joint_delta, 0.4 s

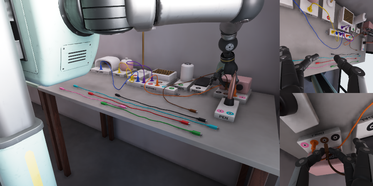R joints 95 47 -110 67 -57 -3 39, 713 -434 858, 36 -8 -93, 29 96 3, 4, tips 0 -11 143, 23 78 145, 0 11 145, -23 78 145. L joints 125 82 -112 126 -63 16 -124, 481 277 1024, 32 -46 -83, 0 -88 48, 40, tips 0 30 145, 23 -100 132, 0 -28 147, -23 -102 129. Torso joints 688. Base. Camera -255 -529 1180, 77 50 -39, 54 -84 -1

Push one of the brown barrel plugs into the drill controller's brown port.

R494509504499514513490496t500536474i500500500m500448451r500500500 L499499500501502498501501t500501500i500496496m500501500r500500500 B500500500
